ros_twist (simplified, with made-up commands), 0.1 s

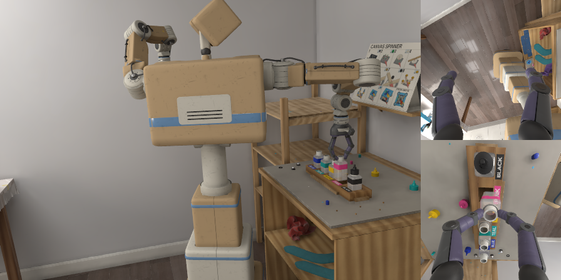R 196 -517 164, 0 1 -100, -35 94 0, 22, tips 0 -20 146, 0 18 146. L 454 279 451, 0 0 -100, 0 -100 0, 126, tips 0 75 146, 0 -74 147. Base. Camera -1442 -236 679, 96 16 -24, 15 -99 -8

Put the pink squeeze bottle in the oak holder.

right_twist: {linear: {x: 0.004, y: -0.043, z: -0.010}, angular: {x: 0.00, y: 0.00, z: 0.00}}
right_gripper: {position: 0.007}
right_thumb: {thumb_x: 0.000, thumb_y: 0.000, thumb_z: 0.000}
right_index: {index_x: 0.000, index_y: 0.000, index_z: 0.000}
left_twist: {linear: {x: 0.007, y: 0.001, z: -0.004}, angular: {x: 0.00, y: 0.00, z: 0.00}}
left_gripper: {position: 0.126}
left_thumb: {thumb_x: 0.000, thumb_y: 0.000, thumb_z: 0.000}
left_index: {index_x: 0.000, index_y: 0.000, index_z: 0.000}
cmd_vel: {linear: {x: 0.000, y: 0.000}, angular: {z: 0.00}}
